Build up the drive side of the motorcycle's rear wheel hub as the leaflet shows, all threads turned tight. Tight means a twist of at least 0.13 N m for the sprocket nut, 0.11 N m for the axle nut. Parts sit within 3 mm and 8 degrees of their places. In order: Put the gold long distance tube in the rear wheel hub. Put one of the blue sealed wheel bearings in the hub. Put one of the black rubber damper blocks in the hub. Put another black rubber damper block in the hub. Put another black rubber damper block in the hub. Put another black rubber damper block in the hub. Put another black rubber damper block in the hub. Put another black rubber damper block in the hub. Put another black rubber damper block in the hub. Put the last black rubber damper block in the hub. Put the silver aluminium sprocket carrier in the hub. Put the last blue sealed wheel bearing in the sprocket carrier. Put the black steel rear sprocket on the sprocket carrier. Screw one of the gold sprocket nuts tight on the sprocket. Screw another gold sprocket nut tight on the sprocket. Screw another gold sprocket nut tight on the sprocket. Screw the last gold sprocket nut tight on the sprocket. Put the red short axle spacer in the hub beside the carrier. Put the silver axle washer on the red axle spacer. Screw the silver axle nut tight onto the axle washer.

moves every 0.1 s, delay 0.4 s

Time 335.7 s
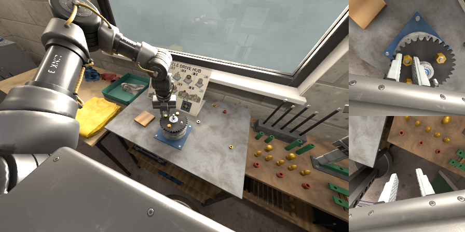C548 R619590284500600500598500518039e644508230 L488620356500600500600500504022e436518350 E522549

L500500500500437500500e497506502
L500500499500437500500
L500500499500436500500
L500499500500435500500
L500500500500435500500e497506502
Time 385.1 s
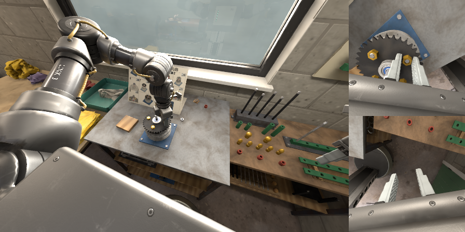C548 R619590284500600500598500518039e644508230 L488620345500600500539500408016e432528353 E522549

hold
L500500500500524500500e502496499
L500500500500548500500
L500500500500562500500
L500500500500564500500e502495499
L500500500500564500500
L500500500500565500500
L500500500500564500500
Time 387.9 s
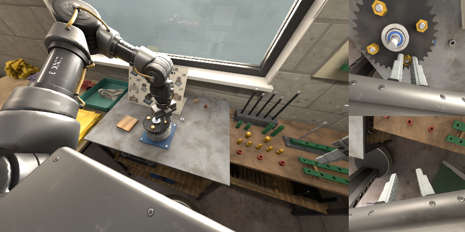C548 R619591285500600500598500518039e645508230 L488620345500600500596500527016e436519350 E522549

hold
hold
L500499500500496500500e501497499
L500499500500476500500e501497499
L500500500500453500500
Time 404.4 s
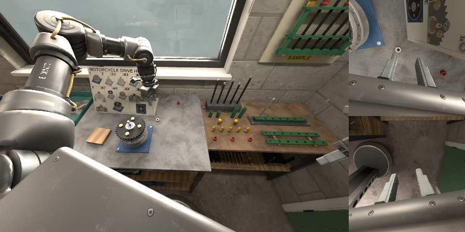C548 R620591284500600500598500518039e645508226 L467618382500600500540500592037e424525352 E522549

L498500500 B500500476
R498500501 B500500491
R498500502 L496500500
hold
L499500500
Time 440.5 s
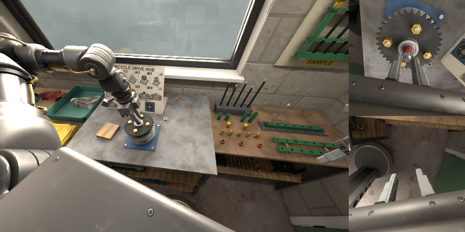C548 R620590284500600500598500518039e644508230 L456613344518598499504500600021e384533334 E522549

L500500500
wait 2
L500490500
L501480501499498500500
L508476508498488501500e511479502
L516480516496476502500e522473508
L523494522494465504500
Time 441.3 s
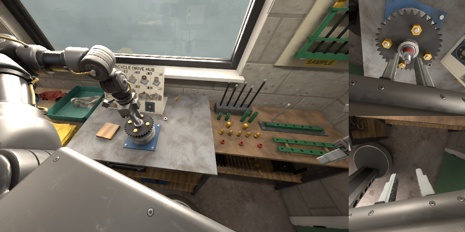C548 R620590284500600500598500518039e644508230 L456612344518598499504501600033e384533334 E522549

L525508525493458504500
L524517525494455504500
L522519524494453503500
L521519521495453503500e532505517
L520519520496453504500
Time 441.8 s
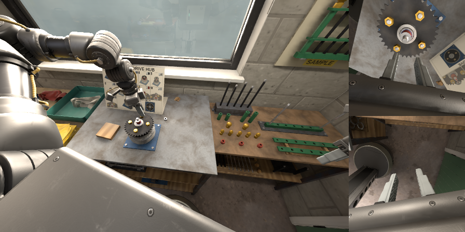C548 R619590285500600500598500518039e644508230 L463606351515599498462507592033e395525340 E522549

L520519520496453504500
L520519520496453504500
L519521520497452503500
L518523520498453503500
L516526518499453503500e530517510
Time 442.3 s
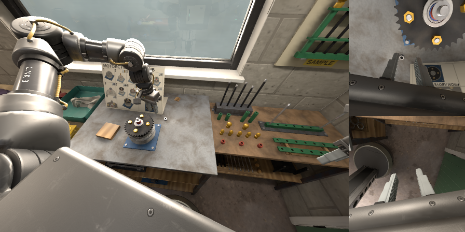C548 R620590285500600500598500518039e644508230 L474615362509600499407509537033e411528348 E522549

L516528516499454504500
L513532513499454503500
L510535510499456503500
L504531506500466502500
L501524502501478502500
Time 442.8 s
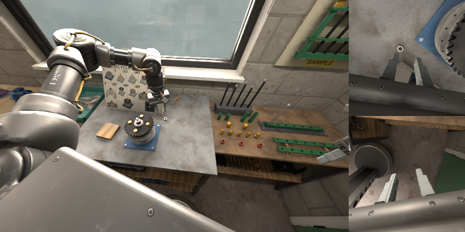C548 R620590285500600500598500518039e645508230 L483627371504600500409503458033e426537353 E522549

L499514500501489501500
hold
hold
hold
hold
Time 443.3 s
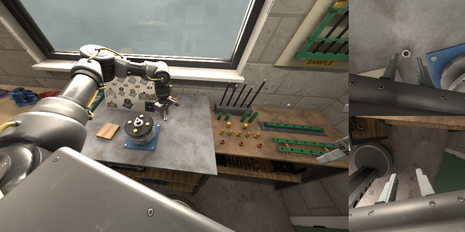C548 R620590284500600500598500518039e645508230 L485641374500600500441500419033e433548355 E522549

L501505501
L501509502
L501514501500501500500
L500514501
L500513500
L500509500
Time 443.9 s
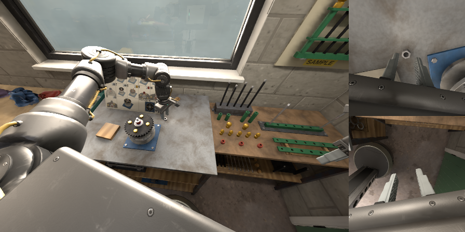C548 R620590285500600500598500518039e644508230 L486642374500600500441500419033e434549355 E522549

L500505500
hold
hold
L500500500500500500467
hold
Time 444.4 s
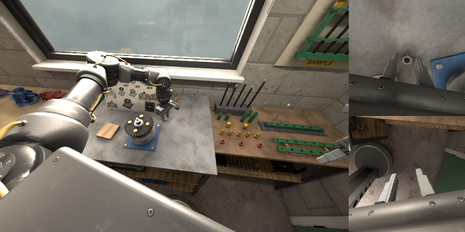C548 R620590284500600500598500518039e644508230 L486648375500600500441500419033e435552355 E522549

hold
hold
hold
hold
hold
hold
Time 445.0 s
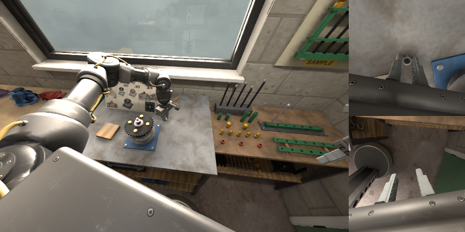C548 R620590284500600500598500518039e644508230 L486648375500600500441500419018e435553355 E522549

L500498500
L500494500
L500488500500498500500
L500481499500495500500e497486500
L499472499500491500500e497479499
L499463498500487500500e496468498
L498456496500482500500e495466497
L497452491500479500500e491459494
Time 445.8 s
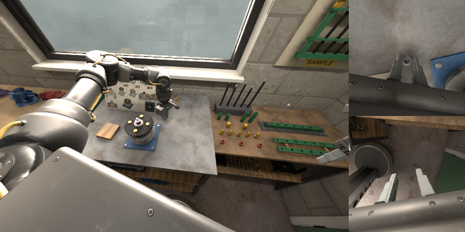C548 R620590284500600500598500518039e644508230 L486644375500600500443500418018e434550355 E522549

L494454484499476500500e489459492
L491457477499475500500e485460490
L486463470499473500500e479468489
L481470464500473500500e475471487
L474476462499473500500e470477486
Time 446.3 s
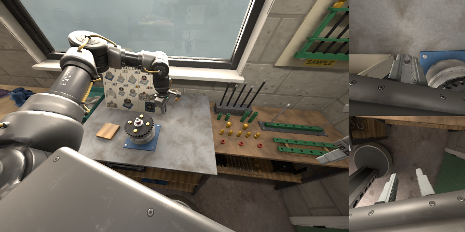C548 R620590284500600500598500518039e644508230 L484623371500600501471501404018e430532353 E522549

L468480462499473500500e465485486
L463484467499475500500e460490484
L460487472499476500500e460486480
L460490478499479500500e461488479
L464492483499483500500
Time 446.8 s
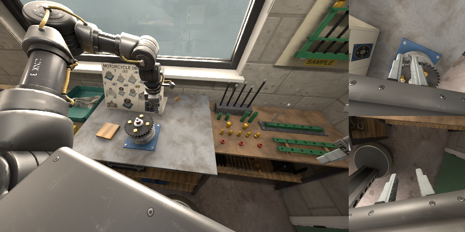C548 R620590285500600500598500518039e644508230 L474609355500600501516501401018e417519347 E522549

L473497488500489501500
L482501493500493501500
L491503497
L497503500
L500502500
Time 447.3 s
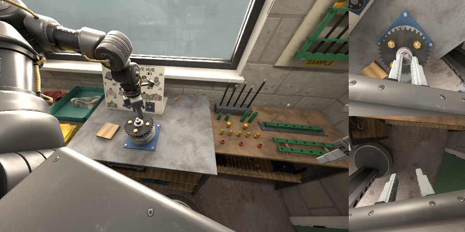C548 R620590285500600500598500518039e645508230 L457605345500600500546500411018e399516338 E522549

hold
hold
hold
L500503500
L500506500
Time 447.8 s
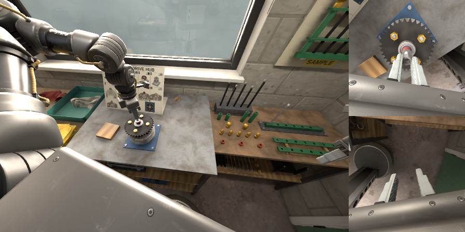C548 R620590284500600500598500518039e644508230 L454606344500600500549500413018e397517338 E522549

L500507500
L500505500
L500505500
L500505500
L500506500
L500505500
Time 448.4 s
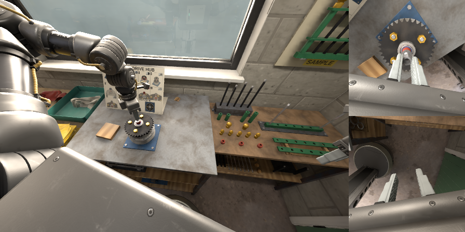C548 R620590284500600500598500518039e644508230 L454608344500600500549500413018e397519338 E522549

hold
L500502500
hold
hold
L500502500500523499500
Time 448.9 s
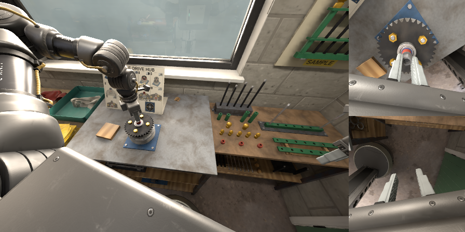C548 R620590285500600500598500518039e644508230 L454610344500600500549500413018e398520339 E522549

L500502500500547499500e499501499
L500502500500562500500
L500502499500564500500
L500502499500563500500e500501500
L500502499500564500500
L500502499500565500500
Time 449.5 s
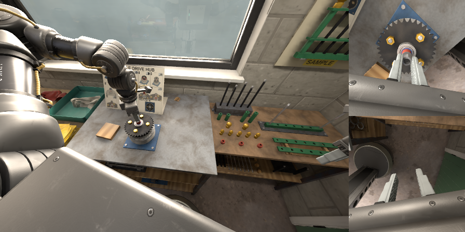C548 R620590285500600500598500518039e645508230 L454610344500600500501500400018e397520339 E522549

L500502499500564500500e500500500
L500502499500563500500
L500502499500564500500
L500502499500564500500
L500502499500564500500e501499500
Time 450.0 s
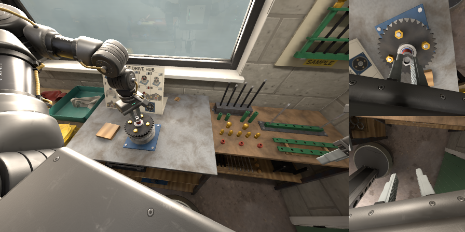C548 R620590284500600500598500518039e644508230 L454610344500600500418500442018e397520339 E522549

L500502500500564500500
L500502500500565500500
L500502500500563500500
L500502500500564500500e500502501
L500502500500564500500
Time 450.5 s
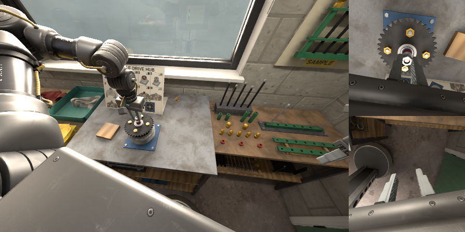C548 R620590284500600500598500518039e645508230 L454610344500600500410500544018e397520339 E522549

L500502500500564500500e501499500
L500502500500563500500
L500502500500564500500
L500502500500565500500e500502501
L500502500500564500500
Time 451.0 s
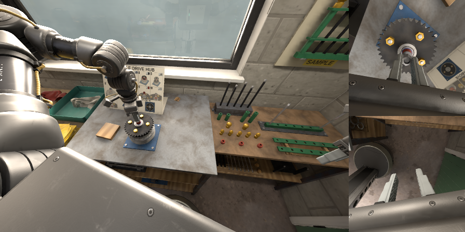C548 R620590285500600500598500518039e644508230 L454610344500600500495500600018e397521339 E522549

L500502500500563500500e500499500
L500502500500559500500
L500502500500542500500
L500502500500521500510
L500502500500507500507
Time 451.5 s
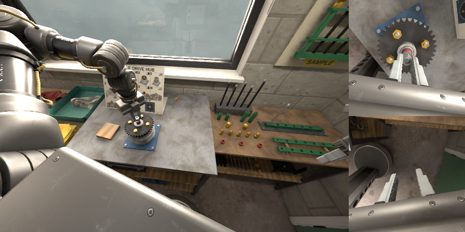C548 R620590285500600500598500518039e644508230 L454610344500600500585500552018e397521339 E522549

hold
L500501500
L500500500500496500500
L500499499500476500500
L500499499500454500500e500497499
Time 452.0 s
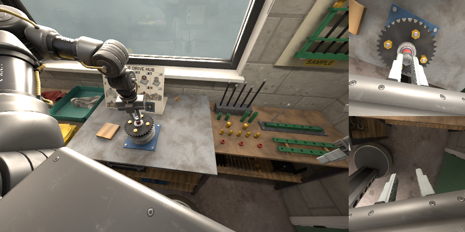C548 R620590284500600500598500518039e644508230 L454611344500600500600500506025e397521339 E522549

L500500500500440500500
L500500500500437500500
L500500500500435500500e499500500
L500500500501436500500
L500500500501435500500
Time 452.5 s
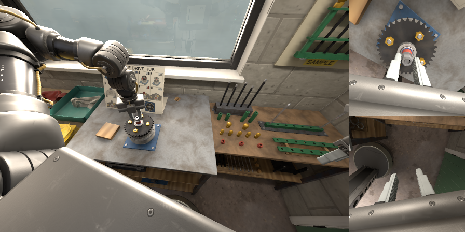C548 R620590284500600500598500518039e644508230 L454610344500600500590500544025e397520339 E522549

L500500499500435500500e500499500
L500500500500436499500
L500500500500436500500
L499500500500436500500e500498499
L500500500500436500500
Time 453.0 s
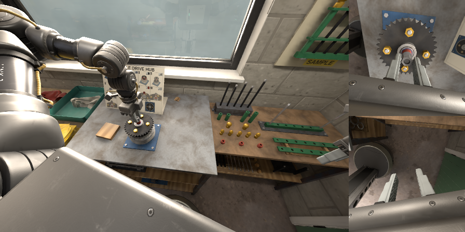C548 R620590285500600500598500518039e644508230 L454610344500600500502500600025e397521339 E522549

L500500500500437500500
L500500499500437500500
L500500500500436500500e500498500
L500500500500435500500
L500500500500436500500
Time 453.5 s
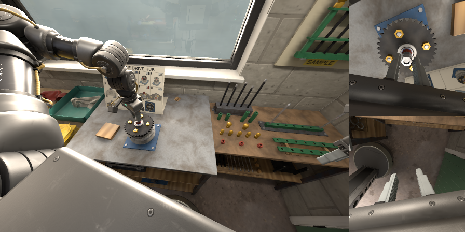C548 R620590284500600500598500518039e644508230 L454610344500600500413500549025e397521339 E522549

L500500500500437500500e500499500
L500500500500436500500
L500499500500435500500
L500500499500436500500e500499500
L500500500500437500500
